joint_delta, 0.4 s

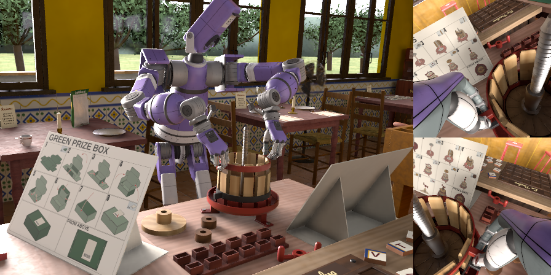R joints 89 29 -61 71 72 -70 25, 608 -81 203, -30 25 -92, 93 30 -23, 6, tips 15 34 126, 21 54 123, 5 55 123, -10 41 62. L joints 124 41 -116 101 70 -58 85, 546 139 203, -19 -19 -96, -94 -23 23, 6, tips 14 -34 125, 20 -55 124, 5 -55 122, -10 -40 62. Torso joints 453. Base. Camera 1905 -625 616, -91 34 -22, 35 94 3

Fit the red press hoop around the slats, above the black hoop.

R481496497489492520491494t504522493i499486493m500491495r500500500 L481494485490479523514494t503479493i500512494m500511493r500500500 T501 B500500500
